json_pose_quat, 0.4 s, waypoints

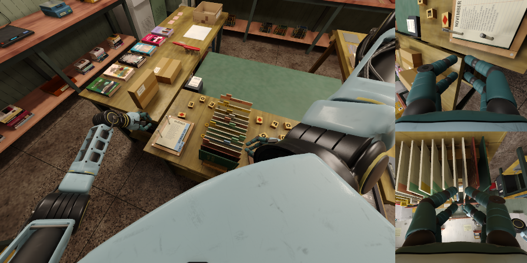R 189 -352 185, 56 49 -67, -62 78 6, 12, tips 18 -14 131, 19 14 131, -19 14 131, -19 -14 131. L 596 2 148, 27 -54 -80, -63 53 -57, 11, tips 19 13 131, 19 -14 131, -19 -14 131, -19 14 131. Base. Head -30 60. Camera 111 -35 739, 43 -25 -87, -50 -87 0
{"right": {"position": [0.189, -0.352, 0.185], "rotation": [0.375, -0.291, 0.866, 0.158], "gripper": 0.012, "thumb": [0.018, -0.014, 0.131], "index": [0.019, 0.014, 0.131], "middle": [-0.019, 0.014, 0.131], "ring": [-0.019, -0.014, 0.131]}, "left": {"position": [0.596, 0.002, 0.148], "rotation": [0.022, -0.369, 0.873, -0.319], "gripper": 0.011, "thumb": [0.019, 0.013, 0.131], "index": [0.019, -0.014, 0.131], "middle": [-0.019, -0.014, 0.131], "ring": [-0.019, 0.014, 0.131]}, "base": [0.000, 0.000, 0.000], "head": [-0.524, 1.047]}

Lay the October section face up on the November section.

{"right": {"position": [0.231, -0.335, 0.130], "rotation": [0.359, -0.307, 0.872, 0.125]}, "left": {"thumb": [0.019, 0.014, 0.131]}}
